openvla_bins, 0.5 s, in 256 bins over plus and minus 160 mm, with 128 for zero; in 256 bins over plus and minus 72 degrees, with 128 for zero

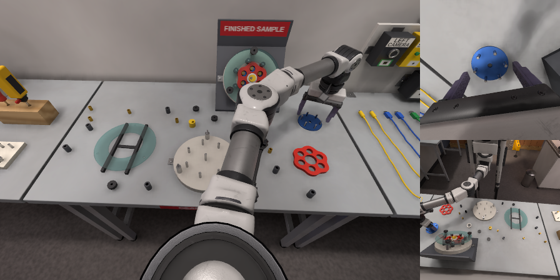R 403 -97 739, 0 64 77, -92 -30 25, 96. Base. Head 3 50. Camera 549, 0 -64 -77

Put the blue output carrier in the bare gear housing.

128 135 137 128 128 128 223 128 128 128 128 128
